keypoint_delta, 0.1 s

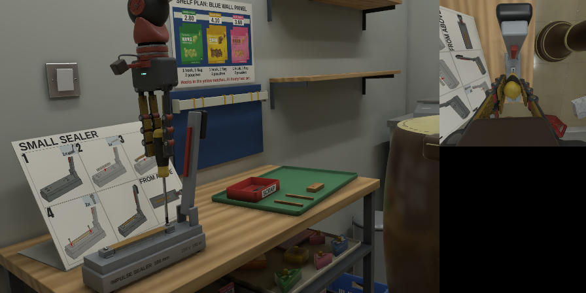R -130 137 844, 1 100 -1, 73 -1 -68, 32. Camera 380, -1 17 99, 100 5 0

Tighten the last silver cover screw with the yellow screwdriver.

R499499500496501477503501525
